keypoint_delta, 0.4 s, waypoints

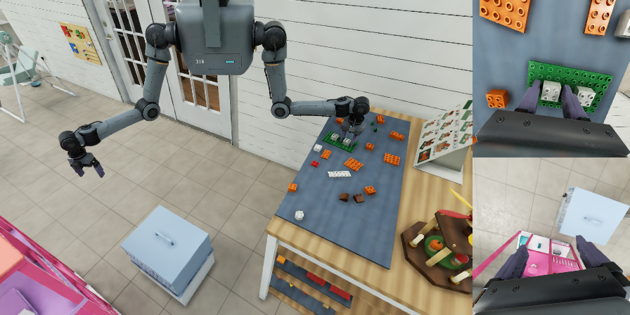R -725 840 769, 0 100 0, 100 0 -8, 94. L 553 804 935, 0 100 0, -77 0 64, 44. Base. Camera 1698, -2 70 72, 100 2 0

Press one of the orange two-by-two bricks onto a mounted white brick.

R500500500 L513468495501500500502500501 B500500500
